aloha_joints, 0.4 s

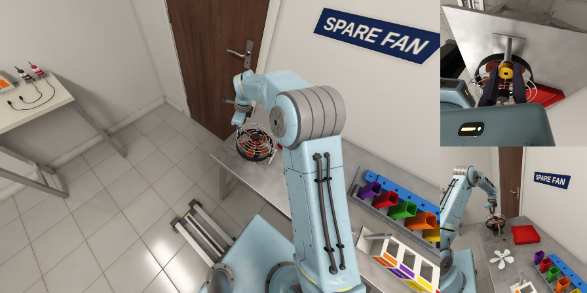R joints -55 45 -2 76 -17 69 102, 418 496 129, -1 1 -100, 93 37 0, 23. Torso joints 485. Camera -8 232 661, 42 38 -83, 67 -74 0
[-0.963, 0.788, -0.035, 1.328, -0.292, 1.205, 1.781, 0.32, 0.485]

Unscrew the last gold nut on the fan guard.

[-0.925, 0.789, 0.043, 1.325, -0.357, 1.205, 1.513, 0.00, 0.485]
